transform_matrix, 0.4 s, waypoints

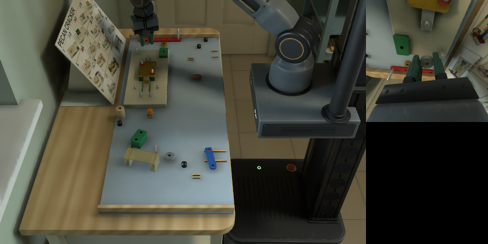R 571 -251 97, 0 0 -100, 94 34 0, 27. Base. Camera 375 1151 1025, 3 -71 -70, -100 -2 -2
matrix: -0.338 0.941 0.003 0.571 0.941 0.338 -0.003 -0.251 -0.004 0.002 -1.000 0.097; gripper: 0.027
base: 0.000 0.000 0.000

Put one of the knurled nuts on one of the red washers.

matrix: -0.718 0.696 -0.003 0.580 0.696 0.718 0.001 -0.168 0.003 -0.001 -1.000 0.107; gripper: 0.000
